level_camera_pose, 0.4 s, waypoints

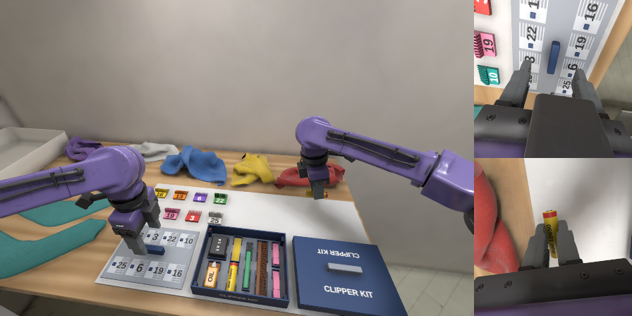R 241 450 441, 27 96 -2, -7 0 -100, 17. L -213 441 287, 0 100 0, -13 0 -99, 60. Base. Camera 521, 0 59 81, 100 0 0
R560613360527596498493500400017 L447610322500600500487500401060 B500500500

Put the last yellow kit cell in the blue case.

R535610345523596515554500416012 L447610322500600500488500401060
